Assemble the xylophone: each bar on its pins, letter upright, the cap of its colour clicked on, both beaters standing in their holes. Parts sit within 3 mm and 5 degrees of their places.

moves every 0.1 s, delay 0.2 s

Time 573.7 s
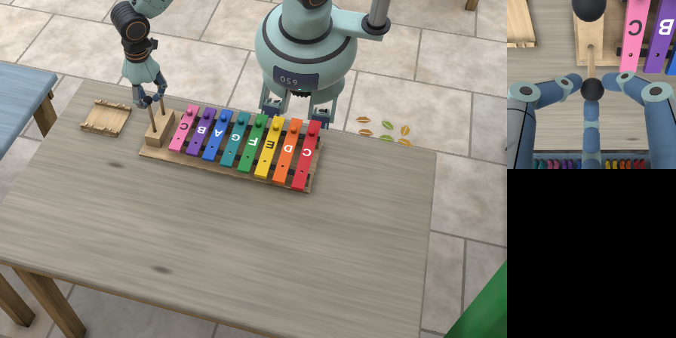C553 R433762504500600500570500429024t500481646i518510646m483510646e495654543

Rt500503499
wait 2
R500500501
R501500503
R501500504
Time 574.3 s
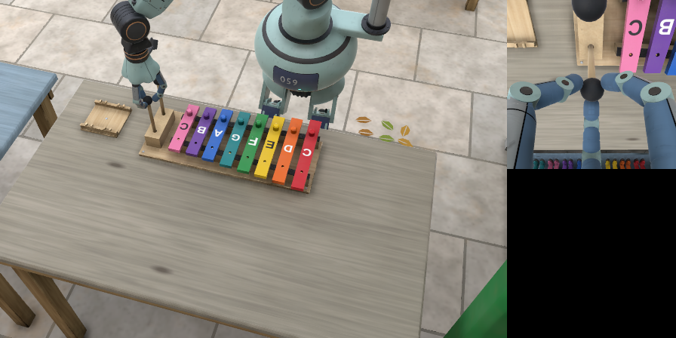C553 R433762504500600500570500429023t500481646i517510646m483510646e495654543

R501500504
R500500503
R500500502
hold
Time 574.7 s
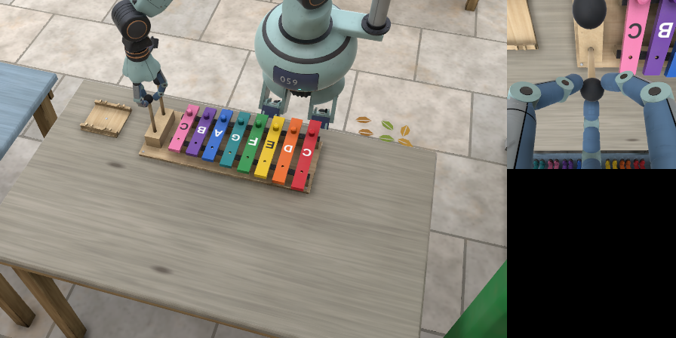C553 R433762506500600500570500429023t500481646i517510646m483510646e496653543

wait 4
Rt500502500i497499499m503498499
Rt500501500i499500500m501499500
Rt500499500i501501500m499501500
Rt500497500i503502500m497502500
Rt500495500i505502500m495503500
Rt500495500i504502500
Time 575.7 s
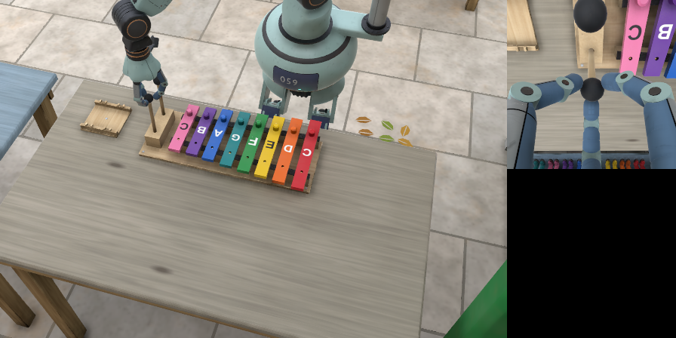C553 R433762506500600500570500429025t500480647i518511647m482510647e496653544

Rt500496500
hold
Rt500497500i502501500m498501500
R500496500m498501500
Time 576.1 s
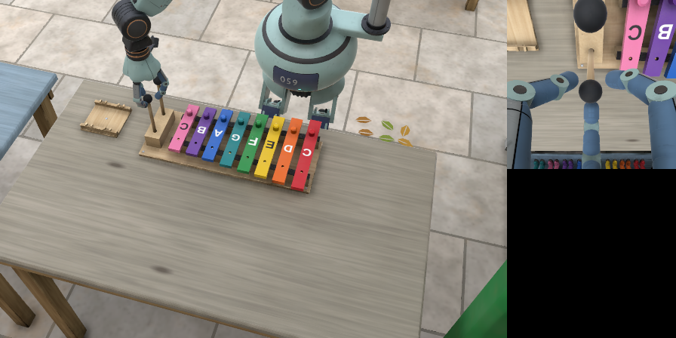C553 R433762506500600500570500429035t500475647i522513647m478513647e496653543

R500492500
R500486500i501501500
R500483500
R500483500
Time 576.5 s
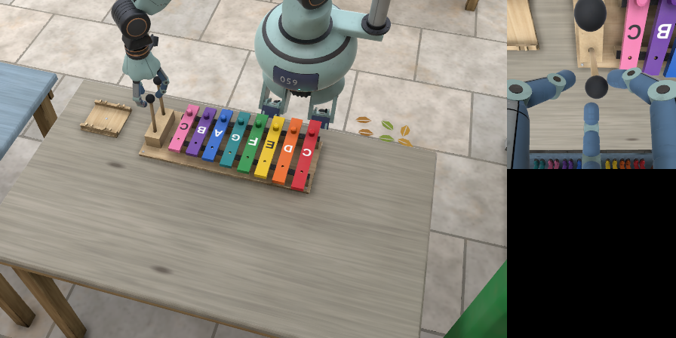C553 R433760506500600500570500429039t500472647i524513647m476514647e497652544

R500487500
R500492500
hold
hold
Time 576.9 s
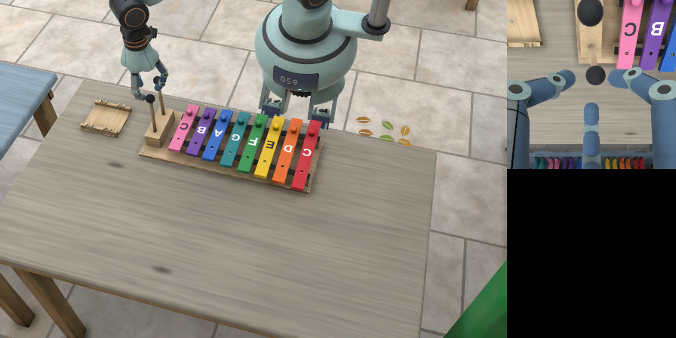C553 R433753506500600500570500429039t500472647i524514647m476514647e499650546

hold
R502511500
R505520499t500505500i495497500m505497500
R504522499
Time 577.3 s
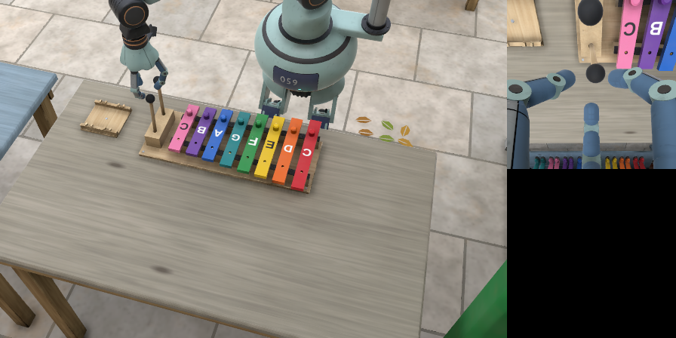C553 R434755506500600500570500429040t500472647i524514647m476514647e498650545

R501517499t500505500m505497500
R500511500t500505500i495497500m504498500
Rt500503499i496498498m504498498
Rt500502500i497498500m502499500
